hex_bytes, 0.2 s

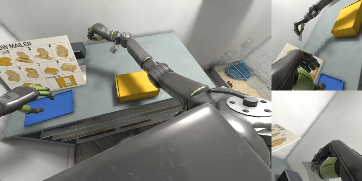R -267 379 594, -78 56 27, -53 -83 17, 0, tips 15 42 124, 21 55 125, 4 52 125, -12 50 121, -27 50 109. L -372 401 177, -5 97 22, -44 18 -88, 42, tips 15 -19 125, 21 -75 125, 4 -76 125, -12 -76 122, -28 -78 109. Base. Head -24 59. Camera 601, 0 86 51, 100 0 0

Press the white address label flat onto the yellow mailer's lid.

86674C70F7CF824868FFE8008008008008008008008008008008008008008008007FB804802800800800910800800800800800800800800800800800800800800800800800800800800
